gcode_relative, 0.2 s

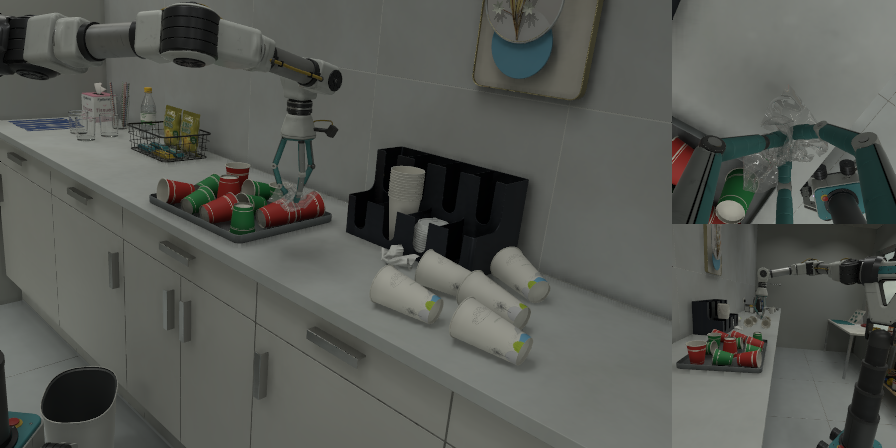R 180 -746 1051, 2 -1 -100, -75 66 -2, 3, tips 0 1 199, 10 6 199, -10 6 199. Base. Camera -1335 -864 1486, 95 1 -31, 3 -100 8

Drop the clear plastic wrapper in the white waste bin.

G91 G1 X20.5 Y57.2 Z10.5 A-0.3 B-0.7 C3.2 S7.8
